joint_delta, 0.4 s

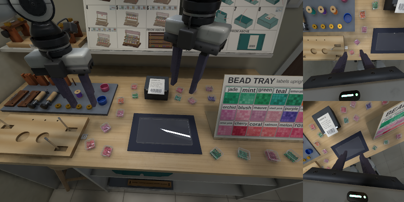R joints 127 22 -112 90 -55 86 -82, 451 -91 238, -1 0 -100, -62 -79 1, 51. L joints 122 46 -112 105 113 -88 59, 430 221 179, -4 0 -100, 10 -100 -1, 51. Torso joints 273. Base. Camera 150 1 482, 69 1 -72, 1 -100 0

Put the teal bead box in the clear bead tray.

R411452413348476433688500 L372345478316475580409500 T498 B500500500
